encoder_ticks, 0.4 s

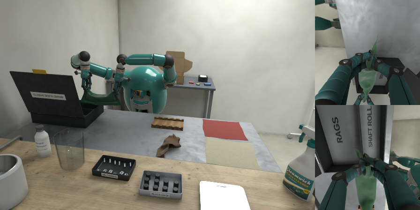R joints 136 94 -80 108 -65 106 46, 439 -322 189, 0 -2 -100, -100 -1 0, 0, tips 0 -10 145, 12 3 147, -12 3 146. L joints 152 38 -91 87 -51 76 78, 441 -101 189, 0 -21 -98, 100 1 0, 0, tips 0 11 145, 12 -1 147, -12 -3 145. Torso joints 370. Base. Camera 1723 395 621, -92 -15 -36, -17 99 3
3599,3119,1137,3274,1306,3257,2569,0,0,-10,145,12,3,147,-12,3,146,3777,2482,1015,3033,1462,2914,2931,0,0,11,145,12,-1,147,-12,-3,145,370,0,0,2048

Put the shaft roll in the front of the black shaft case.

3575,3194,1149,3253,1275,3287,2470,0,0,6,136,12,-11,139,-12,-10,139,3775,2403,1034,2967,1460,2879,2952,0,0,-6,136,12,15,139,-12,6,140,370,0,0,2048
